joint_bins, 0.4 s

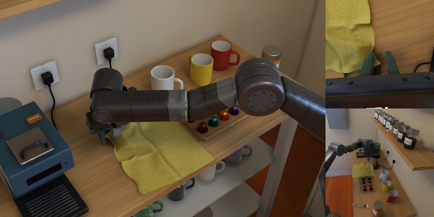R joints -96 70 23 -8 81 62, 77 777 923, 12 12 -99, -56 83 3, 24. Torso joints 435. Camera -697 498 1774, 73 11 -67, 14 -99 -1

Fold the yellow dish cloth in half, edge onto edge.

117 100 156 137 136 129 56 128
